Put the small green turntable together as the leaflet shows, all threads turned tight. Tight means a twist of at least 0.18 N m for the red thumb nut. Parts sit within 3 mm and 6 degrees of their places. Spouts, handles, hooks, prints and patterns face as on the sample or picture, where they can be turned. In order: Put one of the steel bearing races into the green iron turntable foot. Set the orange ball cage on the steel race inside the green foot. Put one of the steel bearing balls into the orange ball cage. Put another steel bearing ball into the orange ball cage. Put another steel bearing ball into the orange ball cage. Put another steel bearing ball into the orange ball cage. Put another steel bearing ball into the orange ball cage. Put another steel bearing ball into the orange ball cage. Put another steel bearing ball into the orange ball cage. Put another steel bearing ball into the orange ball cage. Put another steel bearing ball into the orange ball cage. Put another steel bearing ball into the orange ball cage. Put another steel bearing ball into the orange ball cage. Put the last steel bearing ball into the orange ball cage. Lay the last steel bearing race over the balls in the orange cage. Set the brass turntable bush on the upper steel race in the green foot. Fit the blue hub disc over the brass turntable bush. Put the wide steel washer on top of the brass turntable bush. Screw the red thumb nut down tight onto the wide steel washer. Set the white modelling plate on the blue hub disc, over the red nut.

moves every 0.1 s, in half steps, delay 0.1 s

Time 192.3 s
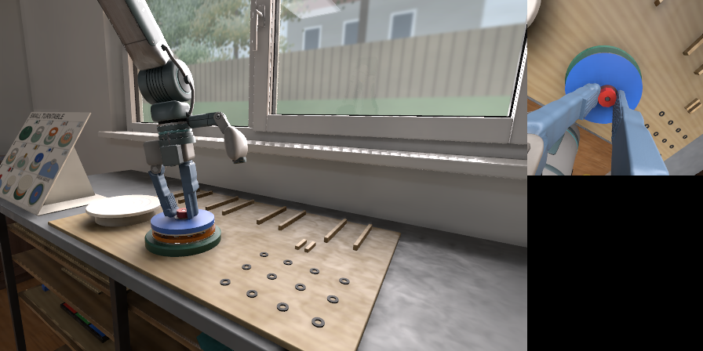C511 R463548380515599499599485493025e424414323

hold
R494498501500500500500
R498498500500490500500
R502498504500476500500
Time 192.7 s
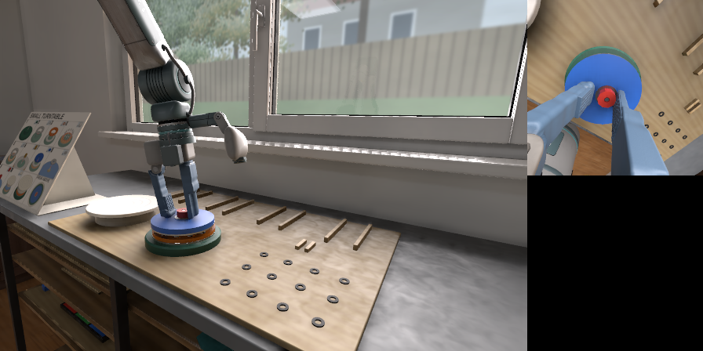C511 R463548381515599499599485493034e424414323

R501498508500442500500
R496498512500408500500
R493498513500392500500
R490498512500390500500
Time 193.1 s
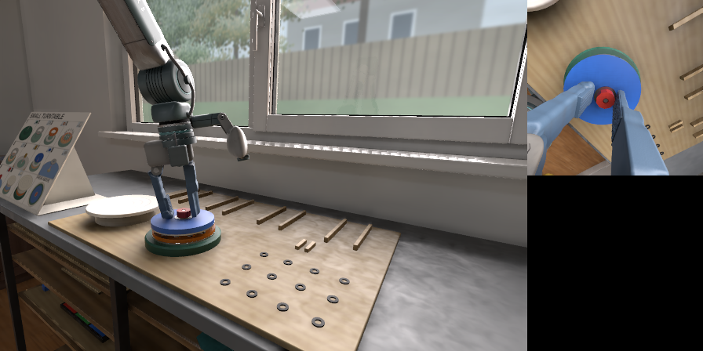C511 R464548383514599504594485531034e425414322

R487496511500392500500
R485496509502392501500
R484498506501392502500
R483498503500390500500
